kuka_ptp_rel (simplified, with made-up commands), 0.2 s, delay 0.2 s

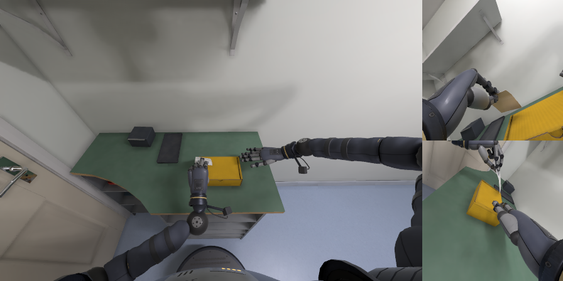R joints 90 56 -133 85 -9 35 71, 500 -257 921, 5 20 -98, 24 95 21, 30, tips 55 104 75, 27 144 97, 4 154 102, -17 142 101, -41 125 83. L joints 4 18 -61 109 92 61 -88, 470 14 1010, 90 -3 -43, -43 1 -90, 0, tips 14 -41 124, 23 -49 125, 8 -52 124, -10 -43 56, -22 -42 51. Torso joints 811. Base. Head -2 47. Camera 129 -3 1522, 68 -3 -73, -4 -100 0

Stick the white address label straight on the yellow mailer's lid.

R: PTP_REL {A1 -2.32, A2 -1.94, A3 2.99, A4 -0.51, A5 -2.41, A6 -0.99, A7 2.33}
R: GRIP(29.6)
L: PTP_REL {A1 0.72, A2 -3.22, A3 -1.59, A4 -5.96, A5 -2.34, A6 1.56, A7 3.03}
